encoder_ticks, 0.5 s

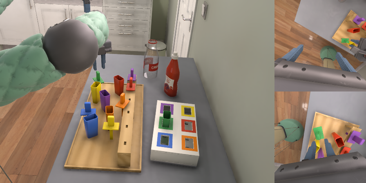R joints 116 8 -106 97 -66 77 -21, 678 198 155, 1 0 -100, 98 21 0, 29. L joints 132 65 -107 108 112 -105 43, 658 420 331, 0 0 -100, 0 -100 0, 110. Torso joints 581. Camera 577 -798 690, 23 80 -56, 97 -25 4
3369,2144,845,3146,1299,2919,1814,29,3544,2786,832,3275,3328,859,2539,110,581

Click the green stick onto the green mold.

3365,2132,843,3146,1300,2911,1825,29,3544,2787,831,3275,3327,859,2540,110,582
